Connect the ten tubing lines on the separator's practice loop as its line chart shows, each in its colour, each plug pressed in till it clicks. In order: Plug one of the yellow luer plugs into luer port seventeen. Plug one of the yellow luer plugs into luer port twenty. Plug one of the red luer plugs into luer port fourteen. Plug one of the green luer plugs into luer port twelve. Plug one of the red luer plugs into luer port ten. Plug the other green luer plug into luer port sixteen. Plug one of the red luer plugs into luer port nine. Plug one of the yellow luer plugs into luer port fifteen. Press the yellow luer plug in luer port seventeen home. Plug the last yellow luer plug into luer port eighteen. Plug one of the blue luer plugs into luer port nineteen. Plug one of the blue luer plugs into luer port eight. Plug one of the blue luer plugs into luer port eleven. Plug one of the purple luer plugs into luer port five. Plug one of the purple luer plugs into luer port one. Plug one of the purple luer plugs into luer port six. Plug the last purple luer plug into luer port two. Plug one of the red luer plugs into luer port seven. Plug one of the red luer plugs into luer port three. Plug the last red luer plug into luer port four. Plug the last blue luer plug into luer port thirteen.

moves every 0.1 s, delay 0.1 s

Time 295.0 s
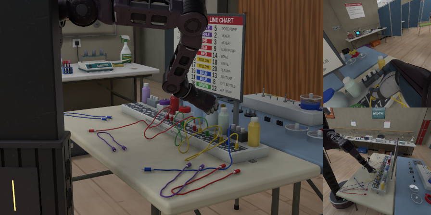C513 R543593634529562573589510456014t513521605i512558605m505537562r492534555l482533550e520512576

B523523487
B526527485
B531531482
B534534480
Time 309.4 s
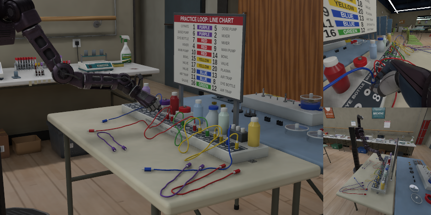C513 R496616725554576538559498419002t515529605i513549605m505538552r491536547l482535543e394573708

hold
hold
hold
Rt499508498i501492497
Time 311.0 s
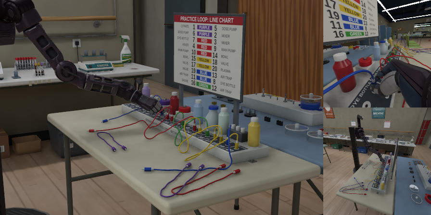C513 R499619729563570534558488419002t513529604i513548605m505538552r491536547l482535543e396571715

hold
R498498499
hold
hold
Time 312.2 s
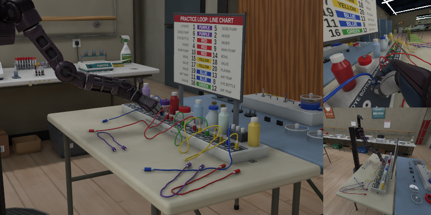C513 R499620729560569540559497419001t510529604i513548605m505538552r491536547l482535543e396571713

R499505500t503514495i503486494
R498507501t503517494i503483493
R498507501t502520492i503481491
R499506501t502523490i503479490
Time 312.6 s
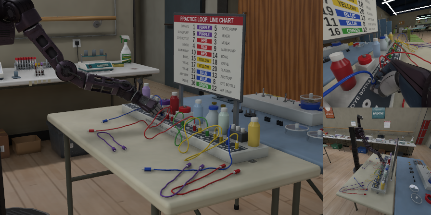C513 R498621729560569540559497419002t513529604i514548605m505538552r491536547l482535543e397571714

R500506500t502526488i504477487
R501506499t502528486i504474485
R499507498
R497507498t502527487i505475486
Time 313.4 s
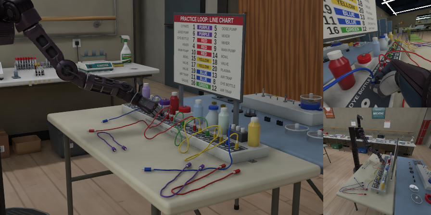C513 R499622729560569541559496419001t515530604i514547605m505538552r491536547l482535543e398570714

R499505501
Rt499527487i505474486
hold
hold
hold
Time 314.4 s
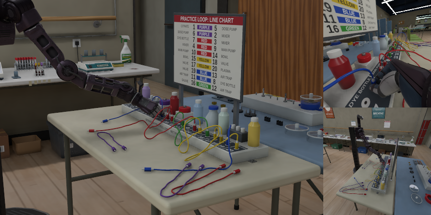C513 R499623729560569540559497419003t515528604i514549605m505538552r491536547l482535543e397570714

R494491497i499508500m500499505r501497503l501497503
R487481491t499496500i499505500m500499504r500498505l500499504
R479470487499500499500m500499506r500499503l500499503
R472461483497499496500m500499504r500500502l500500504e464518471
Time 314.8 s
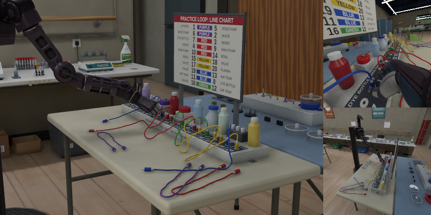C513 R496620728559570540559497419013t514522604i513557605m505537556r492534550l482533545e393573712

R469457482494498492500t499500500m500499503r500500502e464515469
R470459482490496487500m500500502l501500503
R475465485488495484500m500500502r500500502
R483477490490496486500r500500502
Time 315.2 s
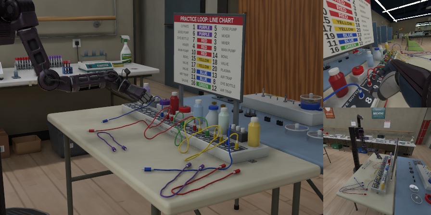C513 R485604720565567537560485421013t513521604i513558605m506536561r492534553l482533549e379580700

R490487495494498491500
Rr500500501
R499498500499500498500r500500501
hold
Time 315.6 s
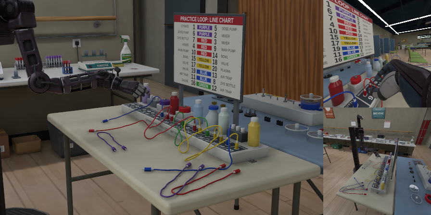C513 R481597717572561533560470426013t513521604i513558605m506536562r492534555l482533550e372581697

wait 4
R500500501
hold
R500500501
R499500501
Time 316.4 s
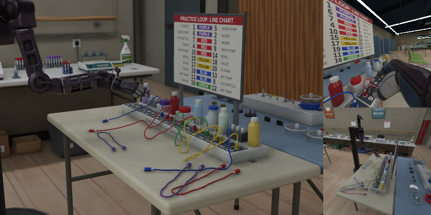C513 R481597717572561533559469426013t513521604i513558605m506536562r492534555l482533550e372581697

hold
hold
B501504503
B503514512
B506528524
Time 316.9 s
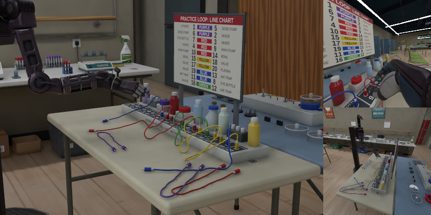C513 R481598719572561533560470426013t513521604i513558605m506536562r492534555l482533550e371581698

B509543536
B511554545
B512559550
B511559551
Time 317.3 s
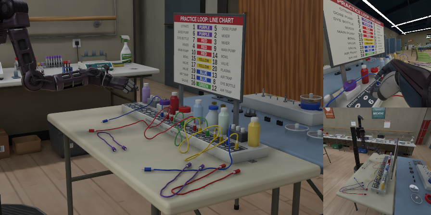C513 R464597750568561541568469433013t513521604i513558605m506536562r492534555l482533550e360581714

B511556548
B509547540
B507536530
B504521518
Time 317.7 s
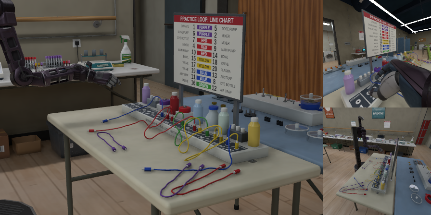C513 R441597784563561549575469442013t513521604i513558605m506536562r492534555l482533550e342581736

hold
hold
hold
hold
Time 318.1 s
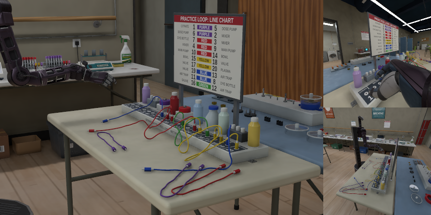C513 R438598788561561551577469444013t513521604i513558605m506536562r492534555l482533550e337581741

hold
R497498496
R498499488499501500500
R498496476493505502500e501498483
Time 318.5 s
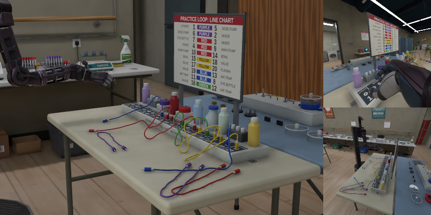C513 R437597787561561550577469444013t513521604i513558605m506536562r492534555l482533550e337581740

R496494468487510504500e503498484
R495494464482514508500
R496498464481515512500
R497503465481514516500
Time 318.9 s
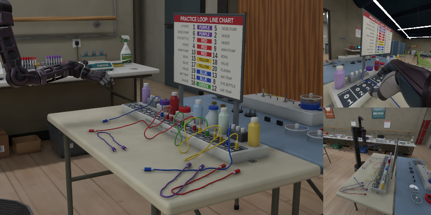C513 R436596774562572530571464439013t512521604i513558605m506536562r492534555l482533550e337581735

R498508465483512519500e511497507
R498512466485510522500e509498514
R499515467488508523500e508499520
R499519469492505524500e509499521
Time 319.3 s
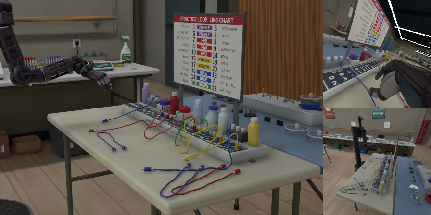C513 R435600760543590504571469436013t512521604i513558605m506536562r492534555l482533550e341580737

R499523470494503525500e512497520
R500529472497501525500e515495518
R500534476499499523500e516494516
R499535483500498517500e512495513
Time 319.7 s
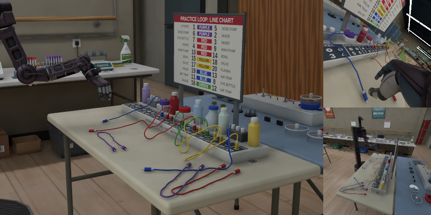C513 R434611748511599497576489435013t512521604i513558605m506536562r492534555l482533550e345579745

R499530490500498510500e508496507
R499519496
R499510499500500501500
hold
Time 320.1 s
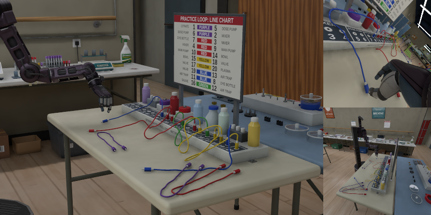C513 R434622744498600497578500437013t512521604i513558605m506536562r492534555l482533550e348577748

hold
hold
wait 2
R499503499500505500500
R499507498500510500500
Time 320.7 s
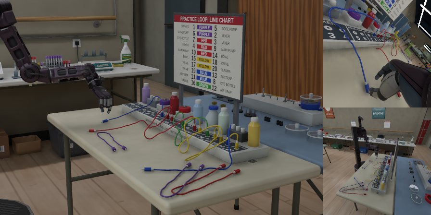C513 R434622744498600497577500437013t512521604i513558605m506536562r492534555l482533550e348577748

R500510497500518500500e510494520
R500512497500523499500e515489530
R500513499500526500500e519485530
R499513499499525500500e523483519
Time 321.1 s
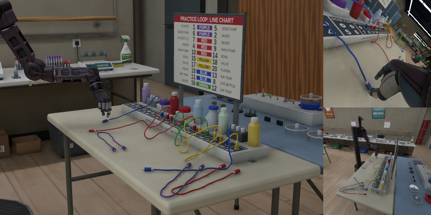C513 R434627743498600498559500419013t512521604i513558605m506536562r492534555l482533550e352575755

R499515499499521500500e523485509
R499515499500516500500
R499511500500509500500
R499507500
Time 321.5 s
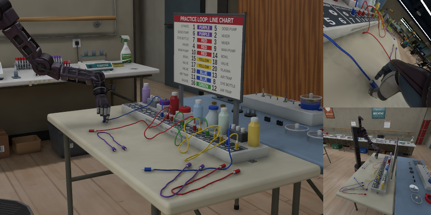C513 R434633742497600499536500407013t512521604i513558605m506536562r492534555l482533550e360570760

hold
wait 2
Rt500504500i500496500
hold
Rt500505500i500495500
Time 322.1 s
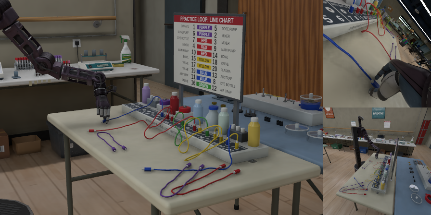C513 R434633742497600498534500406013t512521604i512557605m506536562r492534555l482533550e362568760

Ri500495500
Rt501506500i501495500
Ri501495500
Rt501507500i501495500
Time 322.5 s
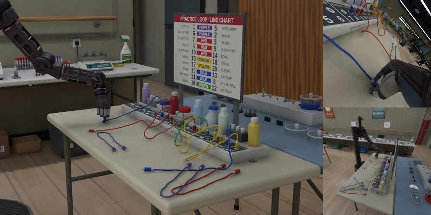C513 R434633742497600499534500406008t512523605i513552605m506536562r492534555l482533550e362568760

Rt500508499i500495500
Rt500509499i500495500
Rt501507499i500497500
Rt502512497i502492497r500500499l500500499
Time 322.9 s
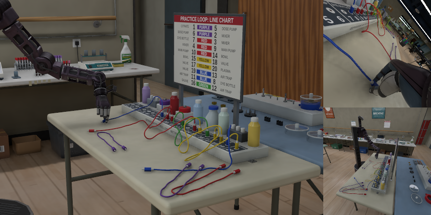C513 R434633743497600499534500406004t512525606i513547606m506536562r492534555l482533550e362568760

Rt503519493i503485493m500500498r500500498l500500498
Rt503525490i503481490m500500497r500500497
Rt503523491i503482491l501500498
Rt503522492i502481491m500500497r500500498l501500498
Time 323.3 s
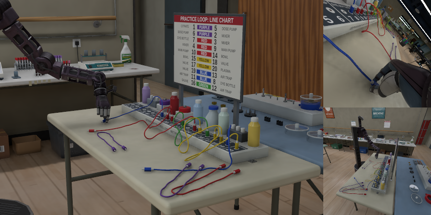C513 R434633743497600499534500406001t512527605i515545605m506536560r492534553l482533548e362568760

Ri502487494m500500497r500500498
Rr500500498l500500498
Rm500500497r500500498l500500498
R498500500t502508497i501493497m500500499r500500499l500500499
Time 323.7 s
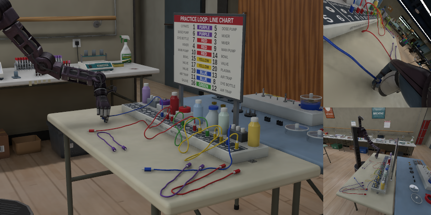C513 R434634742497600499534500406000t510534603i515540604m506536557r492533551l483533546e362568760

R498498500t501500500i500500499m500500501r500500501l500500501
R498497500t500498500i500502500m500500502
Rt500496500i499504500
R499498500t501491501i498512501m500500502r500500502l500500501
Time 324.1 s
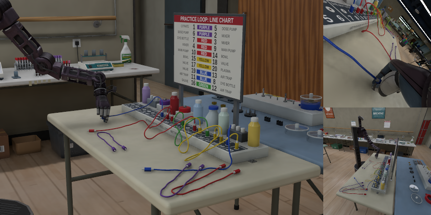C513 R434633742497600498534500406000t510533603i514542604m506536557r492533551l482533546e361569760

Rt502491501i499513501r500500503l500500501
Rt502493501i499511501m500500502l500499502
Rt502496501m500500502
Rr500500501l500500501
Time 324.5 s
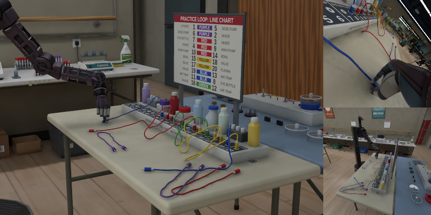C513 R434633742497600498534499406009t511524604i513554605m506536559r492533554l482533548e361569760

Ri500501500m500500502l500500501
Rr500501501
R499499500501499500500m500500502l500500501
R499499499505497501500
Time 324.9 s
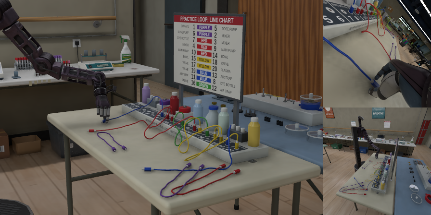C513 R434633742497600498534499406012t513522605i513557605m506536561r492533555l482532549e361569760

R499499499509494501500
R499498498511492502500
R499498498510492502500
R500498499507495501500
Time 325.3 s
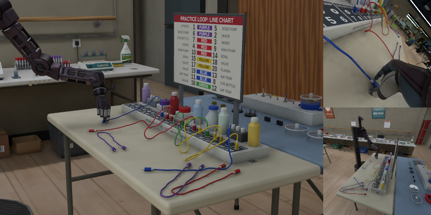C513 R434633742495600508541509409012t513522605i513557605m506536562r492534555l482533550e359570759

hold
hold
R499500500
hold
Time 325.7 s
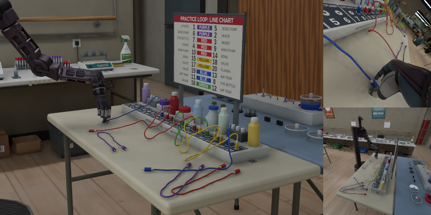C513 R434632742493599514545515412012t513522605i513557605m506536562r492534555l482533550e359571758

hold
hold
Rt500507500i500497501
hold
Rt500506499i500496500
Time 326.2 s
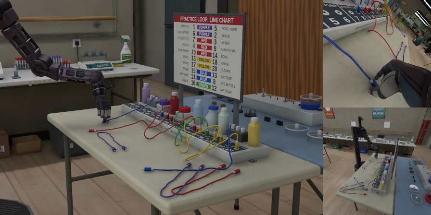C513 R434633742493599514544515412009t513525605i513556606m506536562r492534555l482533550e359571758

Rt500506500i500493500
Rt500505500i500493500
Ri501494500
Rt500507497i501492497m500500499
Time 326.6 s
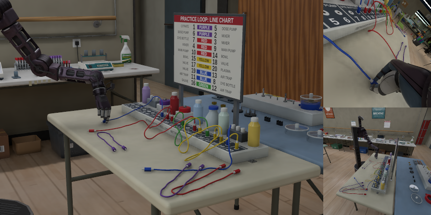C513 R434633742493599514544515412002t513529605i513551606m506536562r492534555l482533550e359571758

Rt501514494i502486494m500500498r500500498l501501498
Rt502521491i503481491m500500497
Ri503482492r500500497
Rm500500497l500500498
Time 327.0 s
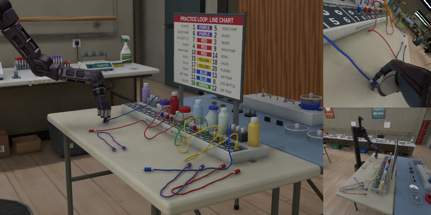C513 R434633742493599514544515412000t512531604i520548605m506536560r492534554l482533548e359571758

Rt506518493i494483492m500500497r500500498
Rt507514494i492487494r500500498l500500498
Ri494485493m500500497r500500498l500500498
Rt510514495i498482492r500500498
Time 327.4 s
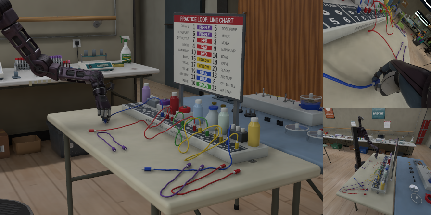C513 R434633742493599514544515412000t504537602i520547605m506536557r492534551l482534546e359571758

hold
Ri494486493m500500498r499500498l500501498
hold
Ri498484492m500501498r500501498
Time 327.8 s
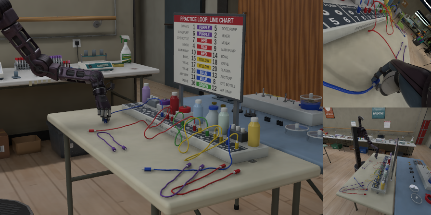C513 R434633742493599514544515412000t502537601i519545605m506536554r492534549l482534544e359571758

hold
R498496500
R497492499
R493486495t514515495i502483492r499501499l500501500e493503506
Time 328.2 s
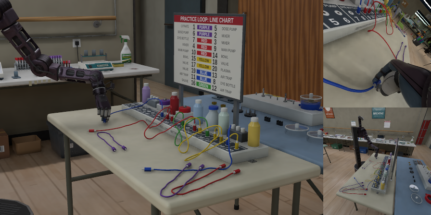C513 R434632742493599514544515412000t500536601i515545605m506537553r492535547l482534543e359571758

R488481490e489504511
R484479486e488503515
R482481483e489502517
R481483481e491500516
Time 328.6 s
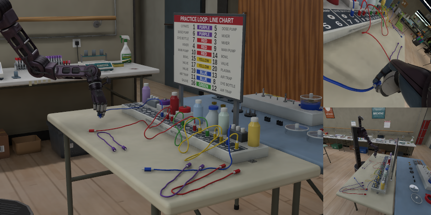C513 R429625738494599514544515412000t499534602i514544604m506537553r491536547l482535543e354572762

R482485481e493500514
R484487483e496498512
R487490488e499497512
R492493492e501495510
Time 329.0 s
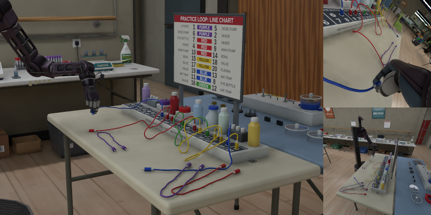C513 R423619730494599514545515412000t499534602i514544604m506537553r491536547l482535543e351572768

R495497496e503496507
hold
hold
hold
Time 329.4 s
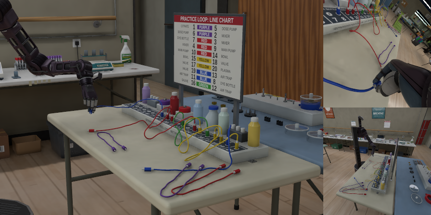C513 R421618729493599514544515412000t499534602i514544604m506537553r491536547l482535543e351571771

hold
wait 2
B499498500
B495492500
B488483500
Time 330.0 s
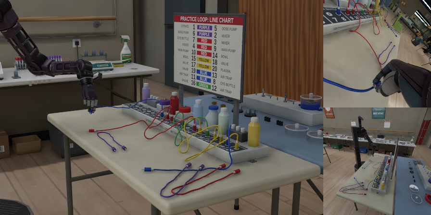C513 R421618729493599514544515412000t499534602i514544604m506537553r491536547l482535543e351571771

B482473500
B477465500
B472458500
B468452500
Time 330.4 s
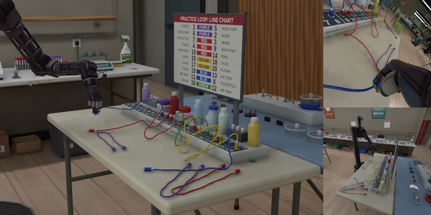C513 R429618720493599514544515412000t499534602i514544604m506537553r491536547l482535543e359571762

B465447500
B463444500
B461442500
B461441500
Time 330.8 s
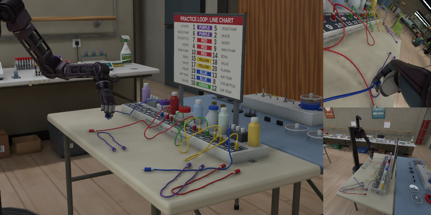C513 R446618700493599514544515412000t499534602i514544604m506537553r491536547l482535543e376571742

B461442500
B463445501
B466449501
B470454500
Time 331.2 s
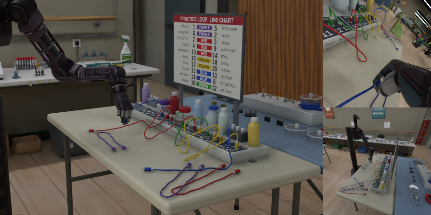C513 R465618678493599514544515412000t499534602i514544604m506537553r491536547l482535543e394571721

B474460500
B479469500
B484477500
B491486500
